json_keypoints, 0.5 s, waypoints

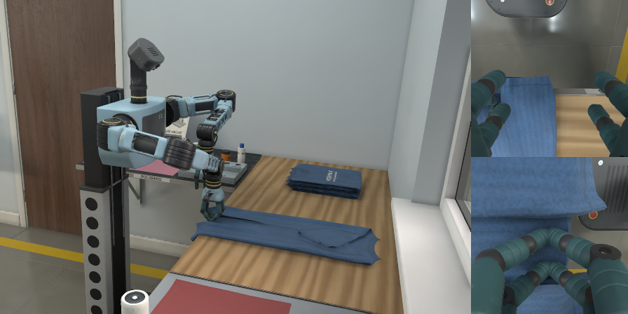R 370 -2 16, 0 0 -100, -100 0 0, 0, tips 18 -6 130, 19 4 131, -19 4 130, -19 -5 131. L 292 121 112, 0 0 -100, 0 100 0, 80, tips 18 48 131, 19 -48 131, -19 -48 131, -19 48 131. Base. Camera 875 -1558 779, -25 92 -30, 96 28 5
{"right": {"points": [369.3, -2.1, 136.2, 379.7, -2.1, 16.2, 359.7, -2.2, 16.2], "thumb": [18.3, -5.8, 129.6], "index": [18.6, 3.5, 130.6], "middle": [-18.6, 4.5, 130.4], "ring": [-18.6, -5.0, 130.9]}, "left": {"points": [292.7, 120.5, 231.6, 292.4, 170.6, 111.6, 292.4, 70.6, 111.5], "thumb": [18.5, 48.3, 131.1], "index": [18.6, -47.9, 131.4], "middle": [-18.6, -47.9, 131.4], "ring": [-18.6, 48.0, 131.2]}, "base": [0.0, 0.0, 0.000]}

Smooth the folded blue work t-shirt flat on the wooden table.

{"right": {"points": [368.9, -3.6, 155.6, 379.0, -3.7, 35.6, 359.0, -3.8, 35.6], "thumb": [18.3, 13.2, 118.6], "index": [18.6, -26.9, 109.1], "middle": [-18.6, -25.5, 109.4], "ring": [-18.6, 26.1, 109.3]}, "left": {"points": [310.7, 126.9, 230.2, 316.7, 172.2, 110.2, 303.6, 81.5, 110.2], "thumb": [18.4, 43.2, 131.1], "index": [18.6, -42.1, 131.4], "middle": [-18.6, -42.6, 131.4], "ring": [-18.6, 41.9, 131.2]}, "base": [-0.1, 0.0, -0.001]}
